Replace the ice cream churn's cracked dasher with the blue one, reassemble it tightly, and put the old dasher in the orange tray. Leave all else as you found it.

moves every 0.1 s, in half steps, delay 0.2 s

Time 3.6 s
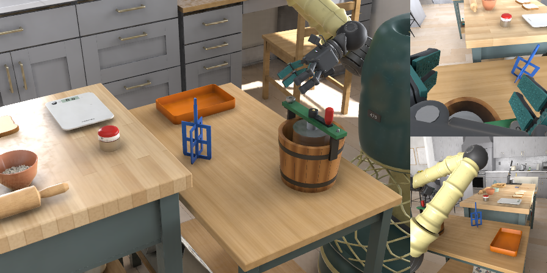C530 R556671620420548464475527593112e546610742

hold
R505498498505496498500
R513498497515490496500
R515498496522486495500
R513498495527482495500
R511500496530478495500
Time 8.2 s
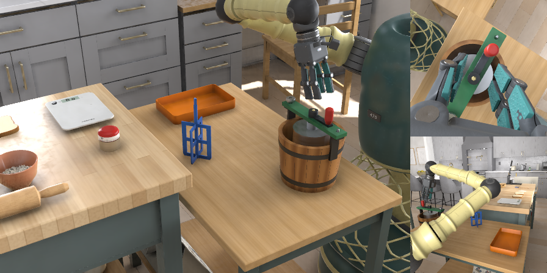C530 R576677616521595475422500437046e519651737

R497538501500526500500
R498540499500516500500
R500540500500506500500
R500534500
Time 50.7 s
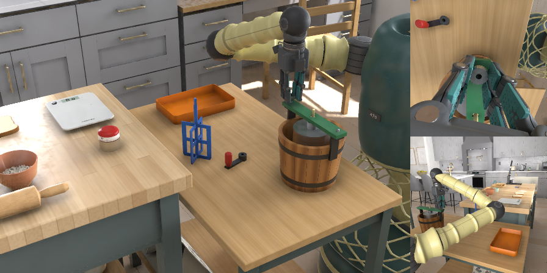C530 R561689641500600500595499532024e510686736

R500488500e503474513
R500476500e506448523
R502470501e507448521
R500474500e507460513
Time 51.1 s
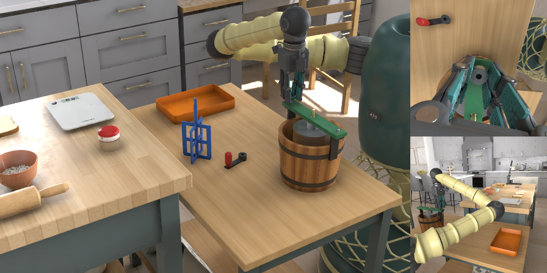C530 R561688642500600501595499532024e511681738

R500484500e504478504
Re502492501
hold
hold
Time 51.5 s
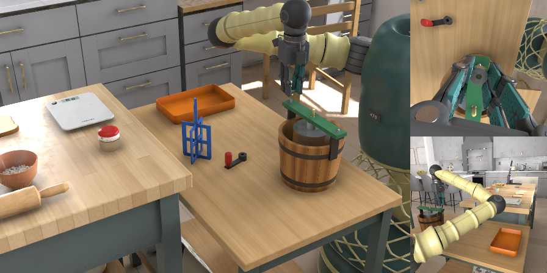C530 R561683642500600500595500532024e511675740

R498482508500502500500e505472521
R495468520500508500500e513444546
R492470543497518501500e521434575
R486490560499528502500e519454592
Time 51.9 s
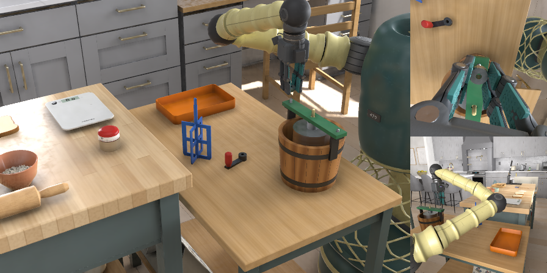C530 R560679645500600500596500528024e513669744

R485516562500534500500e512490584
R488538552501536498500
R488552541501536498500
R492556534500536500500
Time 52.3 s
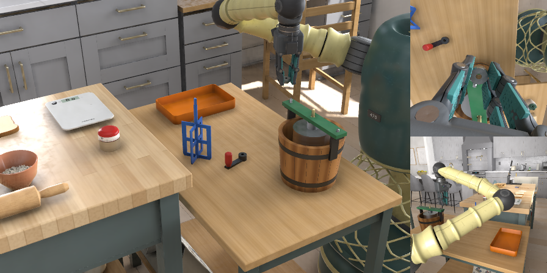C530 R557683656500600500600500506024e516665762

R495562529500536500500
R496564522500536500500
R496568518500536500500
R497566514500536500500e499530524
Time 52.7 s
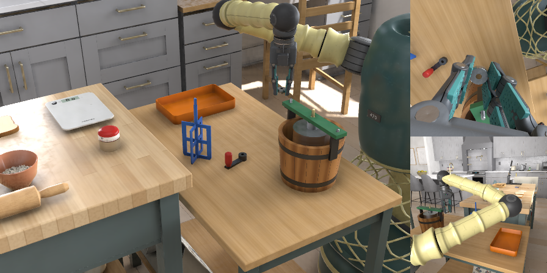C530 R556697663500600500598500478024e517670772

R498568513500536500500
R498568513500536500500
R500568509500536500500
R499568506500536500500
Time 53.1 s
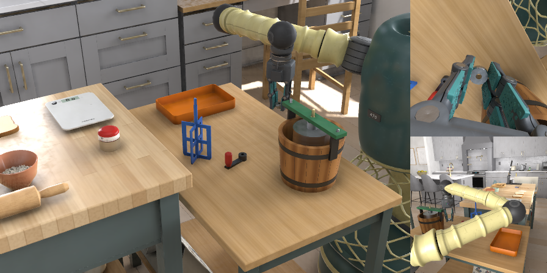C530 R555712666500600500588500452024e517676778

R500570504500538500500e498530513
R500568504499536502500e498530508
R500572504499532502500e498532508
R501572503500528500500e497534505
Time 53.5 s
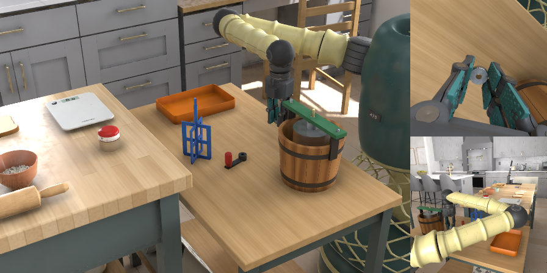C530 R554728667500600500571500429024e516682780

R502564501500518500500
R500552500500508500500
R500538500
R500526500500502500518
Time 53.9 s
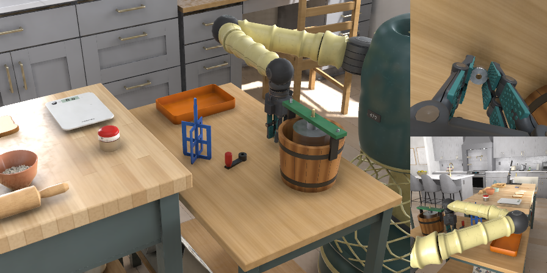C530 R554742667500600500560500420024e516689781

R503512499
R503502499
hold
R500500500
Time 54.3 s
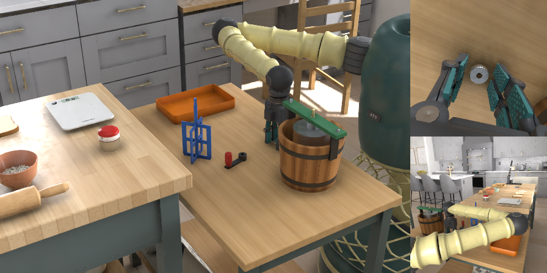C530 R555746667500600500559500419042e515690781

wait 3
R500478500
R500454500500500500516
R501428498497504501500e504470504
R502408496498510499500e504464500
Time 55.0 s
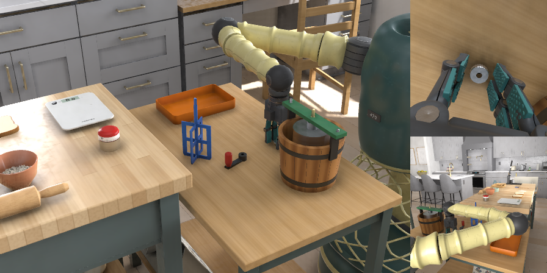C530 R554741667500600500559500419043e516687781

R500398496499516497500e505456498
R502394492497522496500
R504392491497528496500
R505394489496532496500
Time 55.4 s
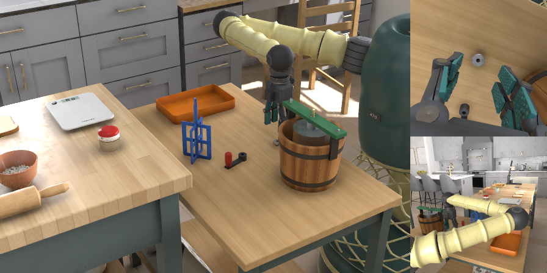C530 R555723667501600498551498414058e517678781

R508394488496532496500e510450494
R511396487496532496500e510452485
R512396484496534494500
R518396482496532494500
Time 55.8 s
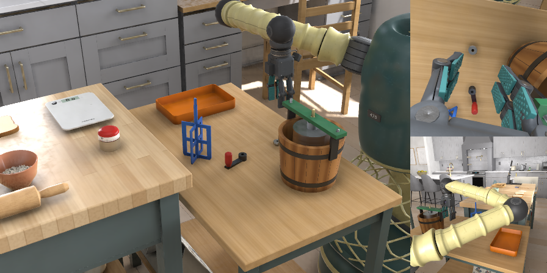C530 R556699665503600494530493405058e520666780

R522398482496532494500
R528398480496532494500
R533402478496532494500e516442472
R538404478496532494500e517444470
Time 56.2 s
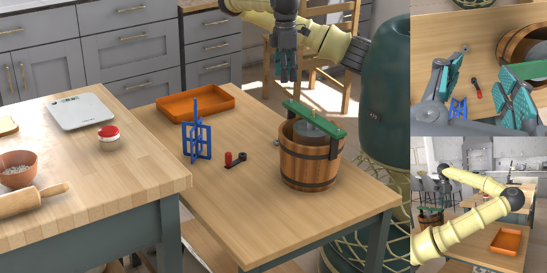C530 R561673661506599489501489401058e523652776

R541406476497532492500
R546408471497532492500
R548410466497532492500
R546414461497532492500
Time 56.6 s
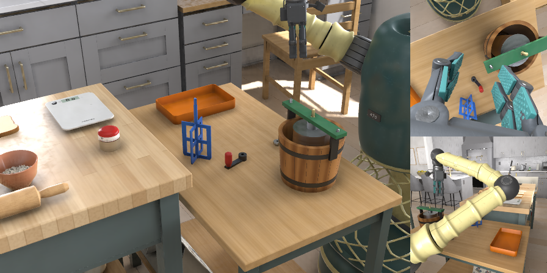C530 R569655656508599486479487403058e528639770

R538420445497532492500
R528434429498530490500
R508460412498530490500
R486490406497530492500
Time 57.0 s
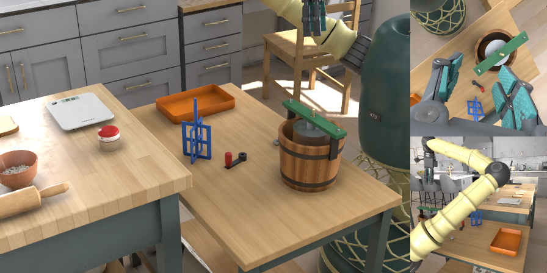C530 R579635644511598482453489412058e535625759

R476526408496532491500
R477558420496532489500e486514457
R484582438496532489500
R492596454498530490500
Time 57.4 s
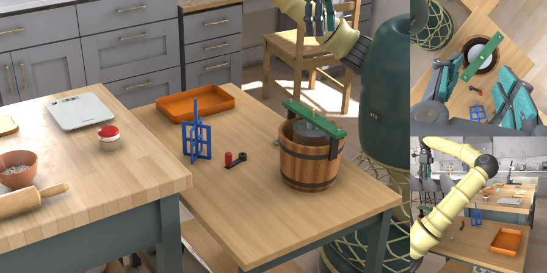C530 R576638625513597478433492426058e536622746

R499604470498530490500
R503606481498526490500
R501606489497520492500
R501600494498516495500
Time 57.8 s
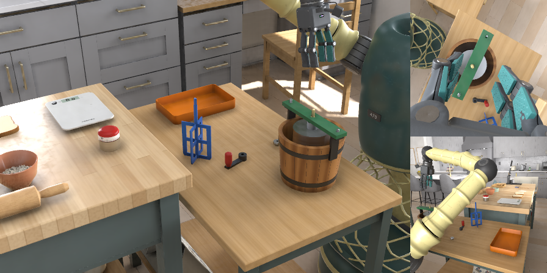C530 R575657617515596475419497441058e532627745

R501580498499510497500
R503554499499504497500
R502526501
hold
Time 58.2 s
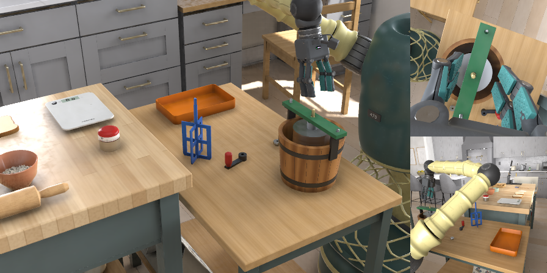C530 R575677616516595472413500450058e528632746

R500502500
hold
hold
hold
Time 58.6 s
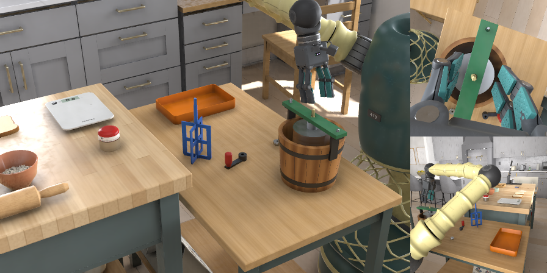C530 R575678616516595472413500450058e528633746

R502520501
R502542501
R500556500
R500554500500502500500
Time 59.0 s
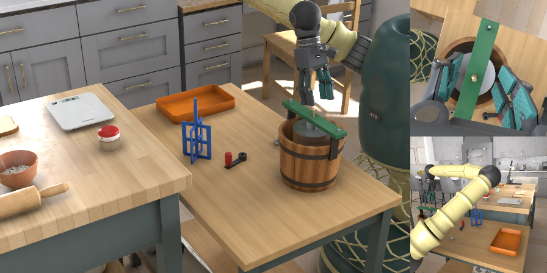C530 R575684616516595472413500450058e527634746

R502544501
R501530503
R500514500
hold
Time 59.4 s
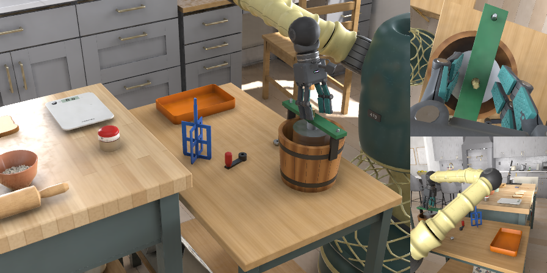C530 R576693616516595472413500451058e525637745

hold
R502500501500500500472
hold
hold
hold
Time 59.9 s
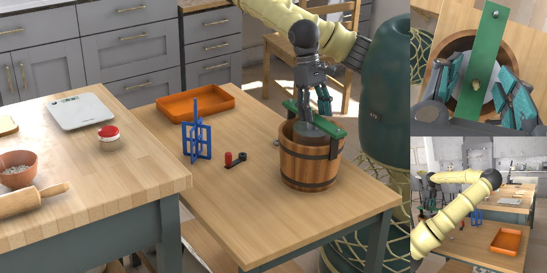C530 R576693616516595472413500451058e525638745

hold
hold
hold
hold
hold
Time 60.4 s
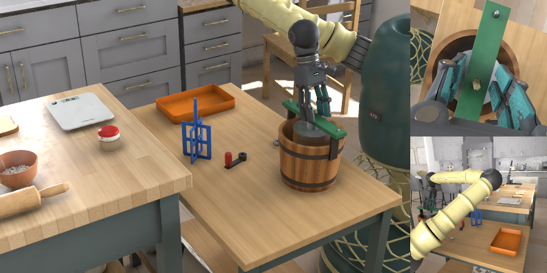C530 R576693616516595472413500451039e525638745

hold
R500486500
R500472500
R501456498
R503448499
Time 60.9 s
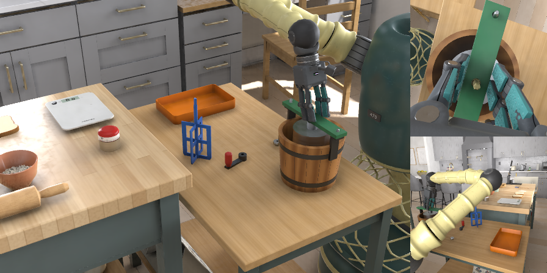C530 R575691616516595472413500451040e526637746

R500454500
R500466500
R500482500
hold
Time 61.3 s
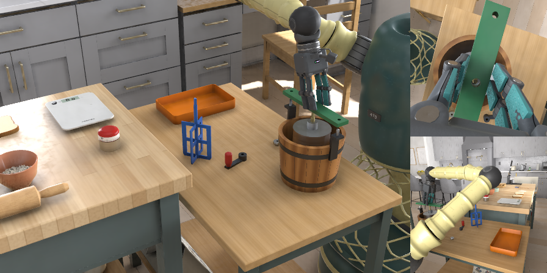C530 R576681616516595472413500451040e528633746

hold
R501476498
R501450498502502501500
R501424498502506501500e518474495
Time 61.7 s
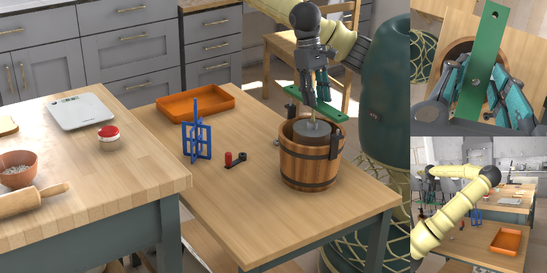C530 R575679616516595472413500451040e528633746

R500404496502510501500
R497394492504516502500
R499390488504520500500
R503390481504524500500
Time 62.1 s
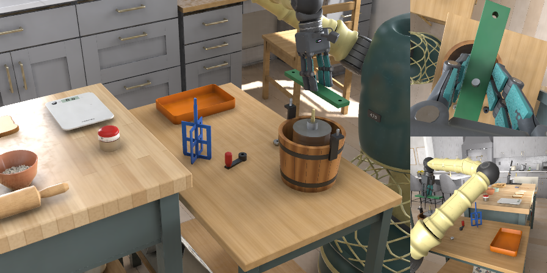C530 R575659615514595473409501458040e534625745

R504392475504526502500
R512398462505526503500
R523406449504526502500
R536424436504526502500
